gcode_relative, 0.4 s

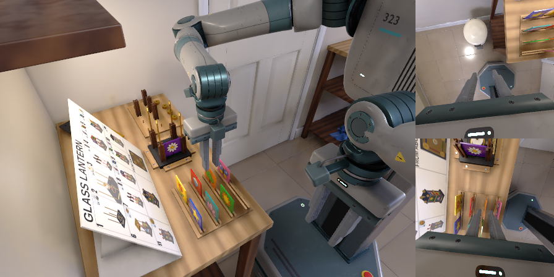R 498 -167 109, 0 0 -100, -100 -5 0, 22. L 407 141 178, 0 0 -100, 6 -100 0, 46. Base. Camera 719 265 630, -33 -67 -66, -90 45 -1

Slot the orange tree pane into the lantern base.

T1 G91 G1 X-0.6 Y-1.0 Z-31.2
